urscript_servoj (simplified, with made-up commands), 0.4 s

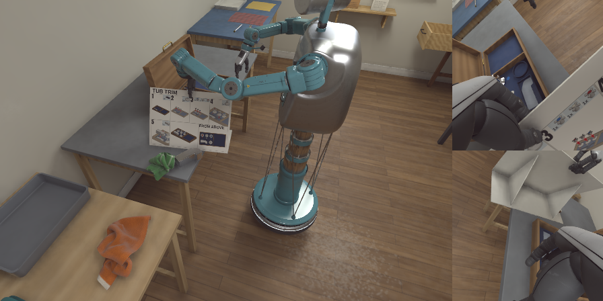R joints 61 61 -68 113 80 -61 -14, 419 -227 1013, -7 -12 -99, 48 86 -14, 40, tips 15 9 125, 15 84 125, 7 44 74. L joints 70 11 -33 50 56 -98 -59, 581 161 1066, -4 26 -97, -14 95 26, 0, tips 16 -38 124, 21 -50 124, 5 -51 124. Torso joints 412. Base. Camera 64 1240 1824, 21 -69 -69, -95 -30 1
right: servoj([1.0685, 1.0662, -1.1890, 1.9652, 1.4019, -1.0692, -0.2440])
right: rq_move(149)
right: set_thumb([0.015, 0.009, 0.125])
right: set_index([0.015, 0.084, 0.125])
right: set_middle([0.007, 0.044, 0.074])
left: servoj([1.2274, 0.1834, -0.5773, 0.8679, 0.9777, -1.7056, -1.0281])
left: rq_move(255)
left: set_thumb([0.016, -0.038, 0.124])
left: set_index([0.021, -0.050, 0.124])
left: set_middle([0.005, -0.051, 0.124])
set_torso([0.412])
set_base([0.000, 0.000, 0.0000])

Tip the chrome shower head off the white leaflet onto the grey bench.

right: servoj([1.0685, 1.0673, -1.1887, 1.9661, 1.4024, -1.0689, -0.2443])
right: rq_move(150)
left: servoj([1.2520, 0.2056, -0.6342, 0.8753, 1.0389, -1.6953, -1.0050])
left: set_thumb([0.018, -0.065, 0.111])
left: set_index([0.019, -0.033, 0.115])
left: set_middle([0.005, -0.041, 0.119])
set_base([0.000, 0.000, 0.0001])
